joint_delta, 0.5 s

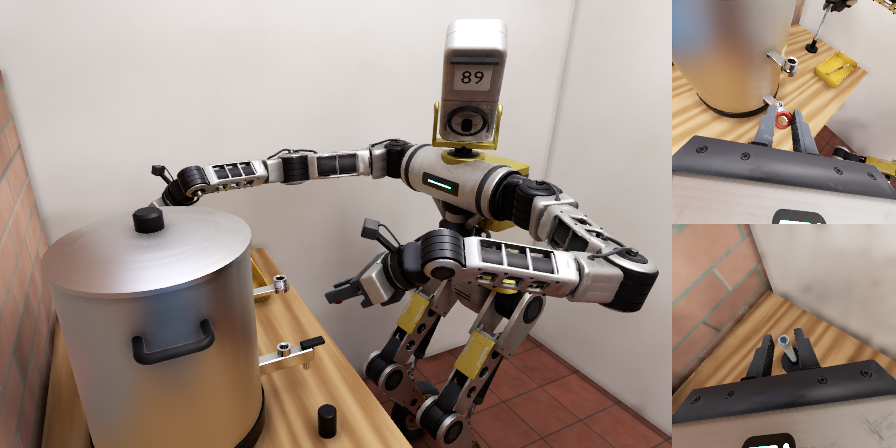R joints 86 30 -75 41 -146 73 66, 699 -450 206, 46 -60 -66, -79 -62 1, 29. L joints 86 62 -76 97 -60 51 -36, 532 179 266, 39 -74 -55, -88 -47 0, 22. Torso joints 299. Base. Camera 933 767 702, -51 -76 -40, -83 56 0

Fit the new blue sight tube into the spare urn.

R499487500464501478489480 L500500500500500500500495 B500500500
